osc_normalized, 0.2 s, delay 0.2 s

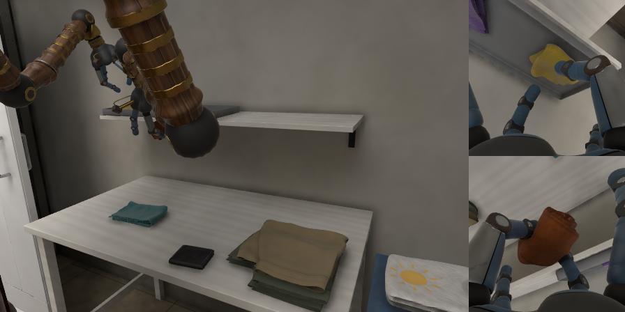R 612 74 370, 47 4 -88, 85 22 47, 24, tips 0 -24 176, 116 0 177, 0 20 175, -116 0 177. L 805 453 516, 45 -12 -89, -85 23 -47, 40, tips 0 30 179, 146 0 157, 0 -30 179, -146 0 157. Base. Camera -216 -629 545, 85 45 -25, 46 -89 -3

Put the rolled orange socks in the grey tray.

[0.103, -0.010, 0.152, 0.017, -0.014, -0.044, 0.78, 0.000, 0.000, 0.000, 0.000, 0.000, 0.000, 0.000, 0.000, 0.000, 0.000, 0.000, 0.000, 0.000, 0.000, 0.000, 0.000, 0.000, 0.000, 0.59, 0.000, 0.000, 0.000, 0.000, 0.000, 0.000, 0.000, 0.000, 0.000, 0.000, 0.000, 0.000, 0.000, 0.000, 0.000]
